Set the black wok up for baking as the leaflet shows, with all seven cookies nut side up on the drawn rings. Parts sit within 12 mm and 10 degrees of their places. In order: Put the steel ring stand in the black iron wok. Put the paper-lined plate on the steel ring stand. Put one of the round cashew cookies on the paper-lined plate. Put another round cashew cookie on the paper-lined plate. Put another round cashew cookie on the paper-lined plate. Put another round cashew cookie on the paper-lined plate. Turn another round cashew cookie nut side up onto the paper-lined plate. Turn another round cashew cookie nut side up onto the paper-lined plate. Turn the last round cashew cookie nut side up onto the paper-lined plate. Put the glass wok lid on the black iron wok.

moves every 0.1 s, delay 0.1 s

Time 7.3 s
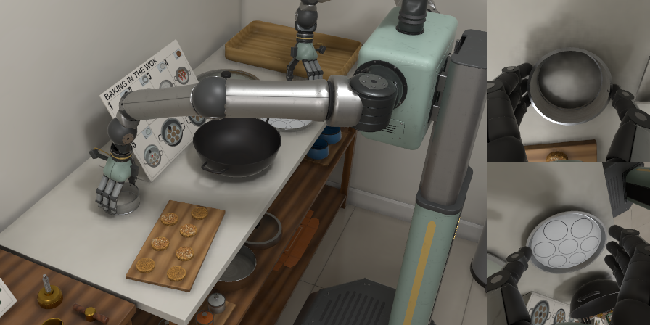C536 R553761725497596471563479425104t500439645i523560646m500560646r477560646e626665740 L413777591484598508545500589106t500565645i523445647m500441646r477444647e485675551

L502497499r500505501
L506488500t500483501i500509500m500514501r500511500
L512477501m500515501
L525468504
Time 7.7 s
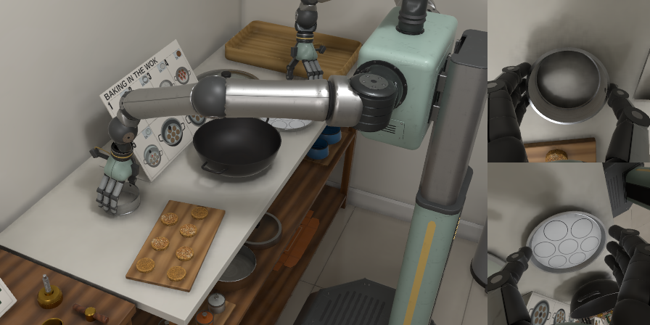C536 R553761725497596471563479425104t500439645i523560646m500560646r477560646e626665740 L414776592484598508545500590105t500561647i523443648m500439647r477442647e485673550

L538464505i500507500r500509501
L543463507i500506500m500512501
L543465506
L542466507
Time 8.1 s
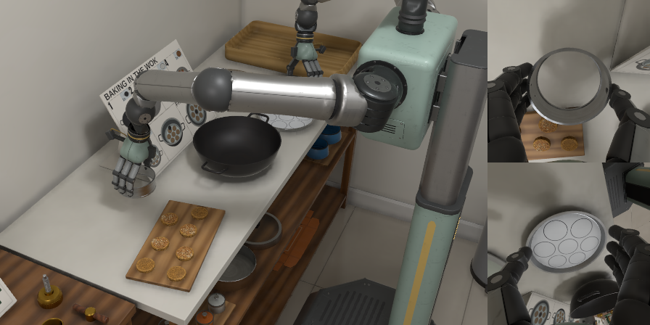C536 R553761725497596471563479425104t500439645i523560646m500560646r477560646e626665740 L427761594484598508544500590104t500562646i523445647m500440647r477443647e487661537

L543466508
L545472512
L547479517
L548489523
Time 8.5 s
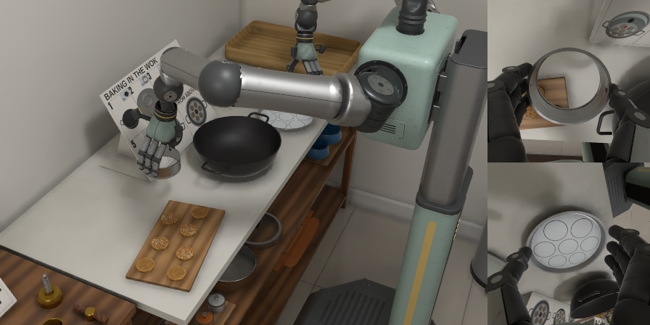C536 R553761725497596471563479425104t500439645i523560646m500560646r477560646e626665740 L446748598484598508544500590105t500562646i523445647m500440646r477443647e490653529

L546497529e497494522
L542503534e496495530
L540504537500500500500
L540505538
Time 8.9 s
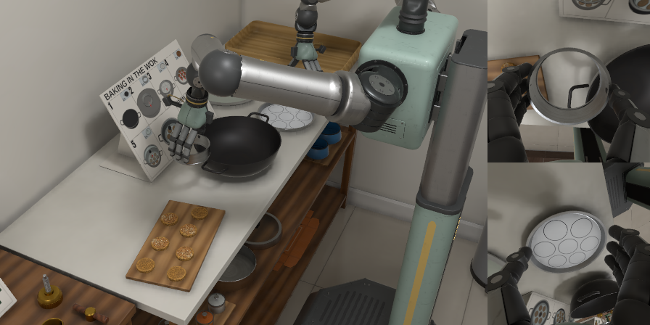C536 R553761725497596471563479425104t500439645i523560646m500560646r477560646e625665740 L466746610484598508544500590105t500562646i523445647m500440646r477443647e490650536

R501498499 L540504539
L539504538
L537506537
L535512534
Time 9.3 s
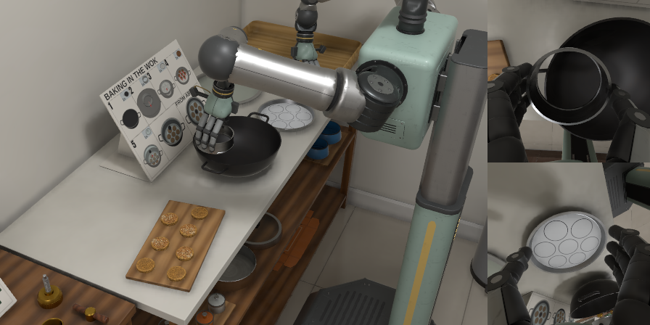C536 R553761726497596471563479425104t500439645i523560646m500560646r477560646e626665740 L483748627484598507544501590105t500562646i523445647m500440646r477443647e489650554

L531520530e504510541
L519523518
L508523506
L502515500
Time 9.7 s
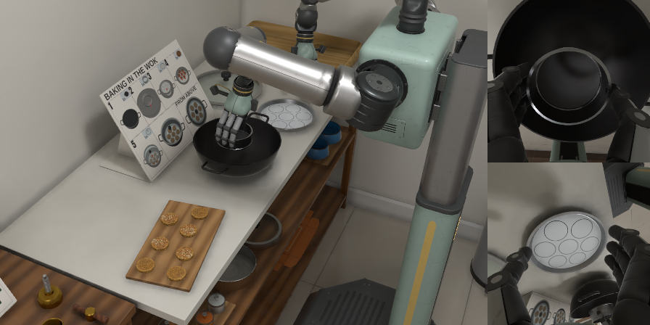C536 R553761726497596471563479425104t500439645i523560646m500560646r477560646e625665740 L495756640484598507544501590104t500562646i523445647m500440646r477443647e490654570

hold
L501499498
hold
L501501499
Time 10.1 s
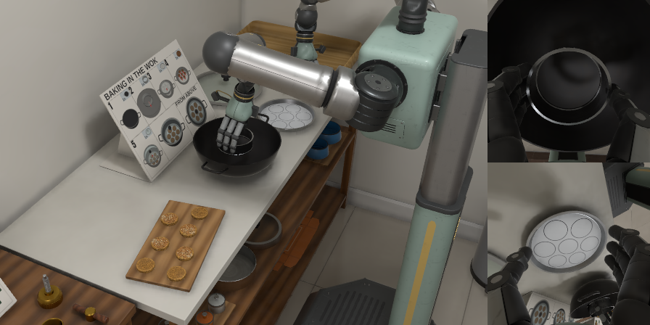C536 R553761725497596471563479425104t500439645i523560646m500560646r477560646e625665740 L496760641484599507544500590104t500562646i523445647m500440646r477443647e490657571

L502510500
L503521501
L504528502
L504530501
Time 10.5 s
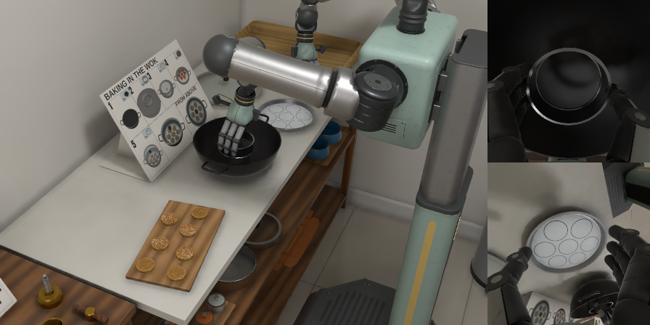C536 R553761726497596471563479425104t500439645i523560646m500560646r477560646e625665740 L496765641484599507544500590104t500562646i523445647m500440646r477443647e490660573

L503525500
L501516499
L501507498
hold
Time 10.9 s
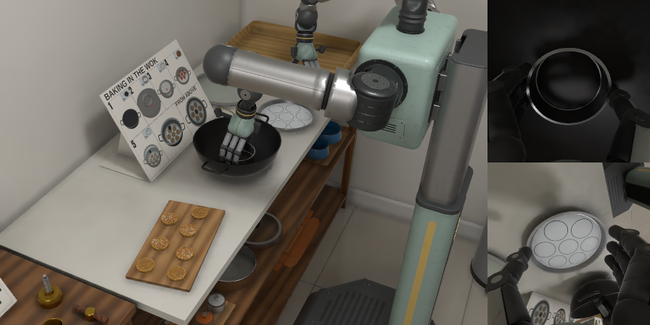C536 R553761726497596471563479425104t500439645i523560646m500560646r477560646e625665740 L497776642484599507544500590104t500562646i523445647m500440646r477443647e490667576

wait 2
L500499499
hold
L499499499
hold
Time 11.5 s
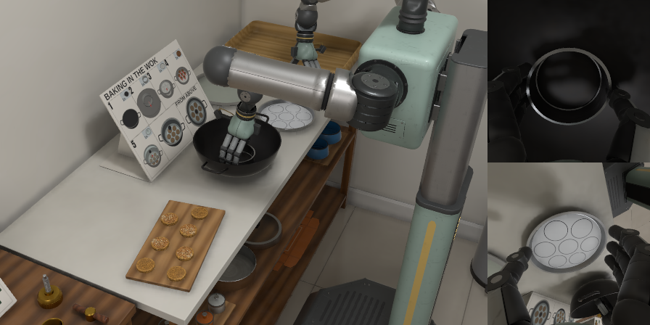C536 R553761726497596471563479425104t500439645i523560646m500560646r477560646e625665740 L497776642484598507544500590104t500562646i523445647m500440646r477443647e490668576

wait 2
Lt500492501i500503500m500507501r500504500
Lt500499500i500500501m500500501r500500501
Lt500501500i500499500m500499500r500499500
Lr500499500
Lt500501500i500499500m500499500
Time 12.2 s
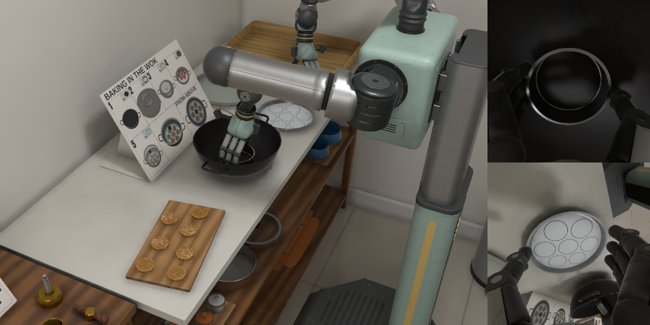C536 R553761726497596471563479425104t500439645i523560646m500560646r477560646e625665740 L497776642484598507544500590108t500563645i523444647m500438647r477442647e490668576

Lt500501500r500499500
Lt500504500i500495500m500495500r500495500
Lt500507500i500490500m500493500r500491500
Lt500505500m500495500
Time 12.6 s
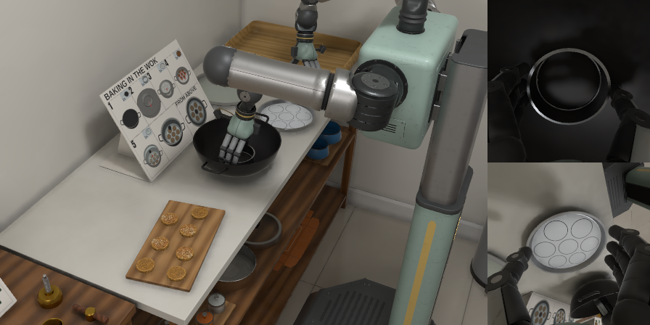C536 R553761726497596471563479425104t500439645i523560646m500560646r477560646e625665740 L497776642484598507544500590114t500566645i523441647m500435647r477439647e490668576

Li500493499
hold
Lm500501500
L501493499
L501480499
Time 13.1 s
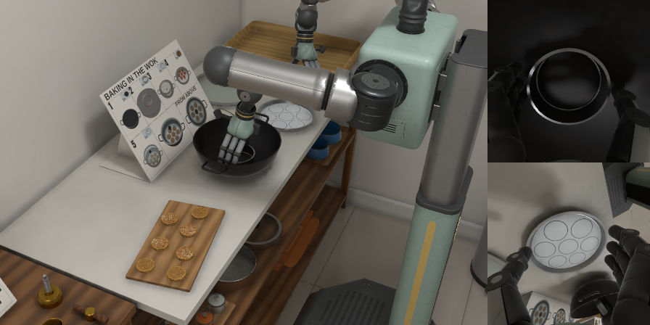C536 R553761726497596471563479425104t500439645i523560646m500560646r477560646e625665740 L497776642484598507544500590121t500570645i523432647m500431646r477432647e490668576

L500466499
L501455498
L505450504501499499500t500499500
L513454515503497497500e507474503
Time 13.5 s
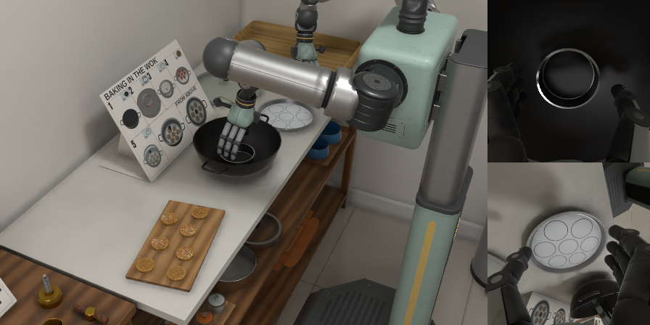C536 R553761726497596471563479425104t500439645i523560646m500560646r477560646e625665740 L497763642484598508544500590121t500570645i523432646m500432647r477432647e490660573

L521465525505495496500
L528476534506494495500
L532487538507493494500
L533491539508493493500
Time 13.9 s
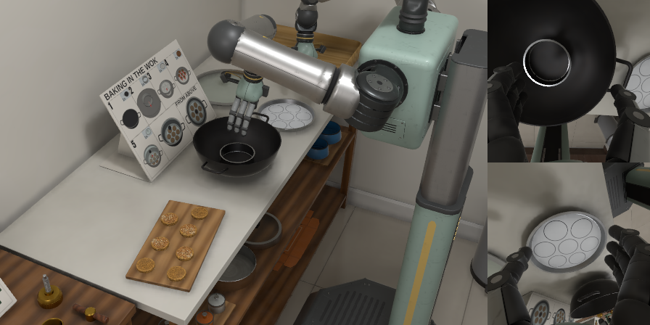C536 R553761726497596471563479425104t500439645i523560646m500560646r477560646e625665740 L506748653489598513538492592120t500569645i523432646m500432647r477432647e493652577

L534494539508493493500
L534497539508493493500
L534501539508493494500
L533504539508493494500
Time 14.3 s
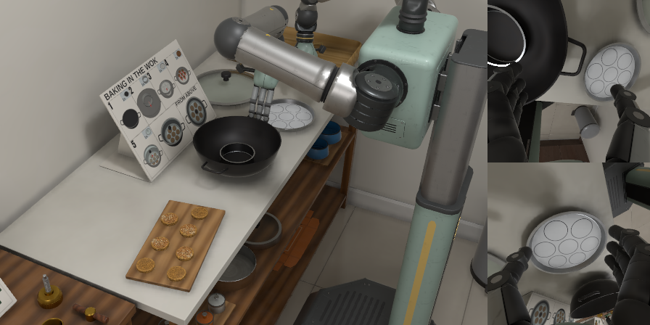C536 R553761725497596471563479425104t500439645i523560646m500560646r477560646e625665740 L520745671497597523526478594120t500569645i523432646m500432647r477432647e497655587

L533510538508493494500
L530516535508493494500
L523521526507495495500
L512523513504497498500
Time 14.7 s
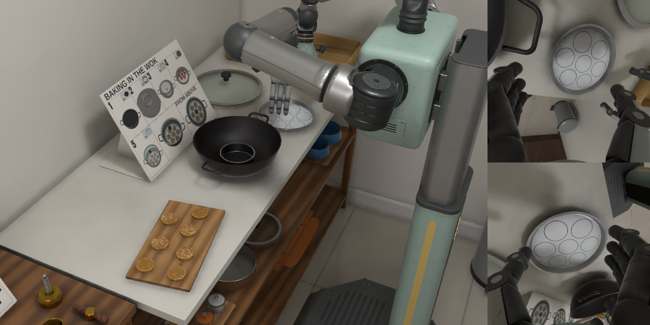C536 R553761726497596471563479425104t500439645i523560646m500560646r477560646e625665740 L535750688503594534513466593120t500569645i523432646m500432647r477432647e502664598

L505519503
L501509499
hold
hold
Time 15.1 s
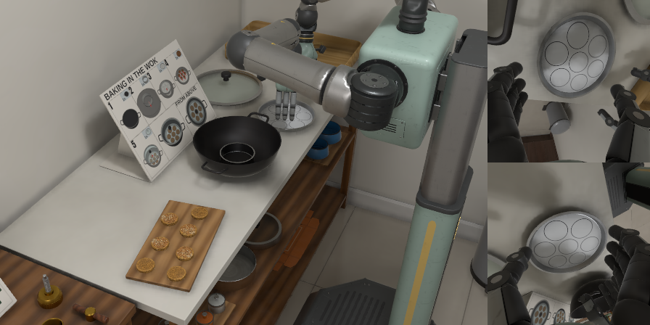C536 R553761726497596471563479425104t500439645i523560646m500560646r477560646e625665740 L538757692504593537510463592120t500569645i523432646m500432647r477432647e503670601

hold
hold
R500510501 L501510502
R500521503e492511501 L502521505
R500529504e491518501 L503530507500500499500
